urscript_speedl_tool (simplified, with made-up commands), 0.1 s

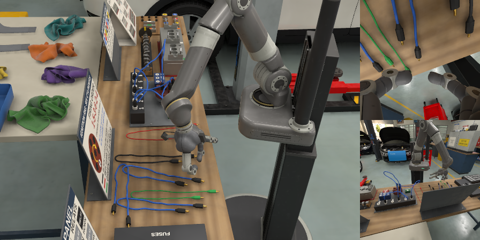R 100 1086 1189, 30 95 -1, 37 -11 92, 28, tips 0 -26 158, 30 124 157, 0 25 160, -30 125 157. Base. Camera 1171, 2 60 80, 100 -3 0

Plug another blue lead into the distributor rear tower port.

speedl(in_tool([0.027, -0.007, 0.088, 0.05, -0.60, -0.09]), a=5)
rq_move(208)
set_thumb([0.000, 0.000, 0.000])
set_index([0.000, 0.000, 0.000])
set_middle([0.000, 0.000, 0.000])
set_ring([0.000, 0.000, 0.000])
set_base([0.000, 0.000, 0.00])
